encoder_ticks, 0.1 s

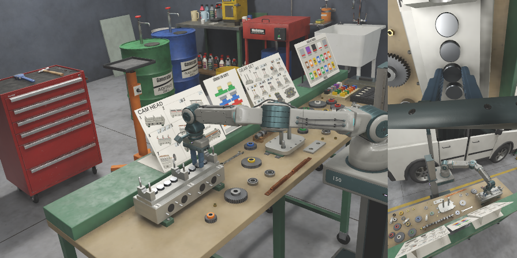R joints 28 75 -71 62 67 81 93, 429 -551 120, 0 0 -100, 2 -100 0, 28. Torso joints 569. Base. Camera 1414 521 906, -62 -68 -40, -71 70 -9
2371,2903,1242,2750,2816,2971,3106,28,569,0,0,2048

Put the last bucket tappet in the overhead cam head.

2374,2902,1245,2749,2817,2974,3104,42,569,0,0,2048
